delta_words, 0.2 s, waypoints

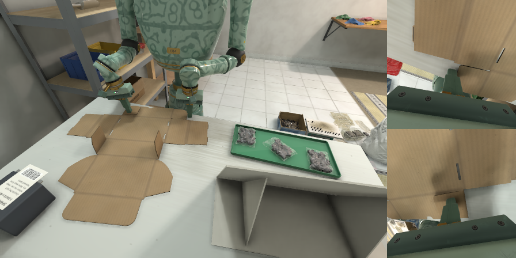R -296 478 671, 20 98 -2, -98 20 8, 0. L -10 485 648, 0 100 1, -100 0 9, 0. Base. Camera 1297, 1 66 75, 100 -1 0

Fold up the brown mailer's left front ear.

R down 4 away 1 tipaway 0 L left 6 tipaway 0 B500500500
